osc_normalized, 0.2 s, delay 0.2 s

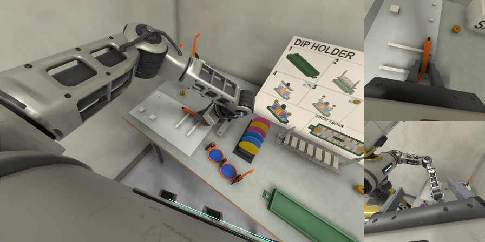R 324 -229 407, 0 98 -21, 97 5 23, 110. L 453 69 26, 20 60 -77, 95 -31 0, 26. Base. Head 19 54. Camera 109 24 462, 55 19 -81, 33 -94 0

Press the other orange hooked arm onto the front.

[0.000, 0.000, 0.000, 0.000, 0.000, 0.000, -1.00, -0.001, 0.000, -0.002, 0.000, 0.000, 0.000, 1.00, 0.000, 0.000, 0.000, 0.000, 0.000]
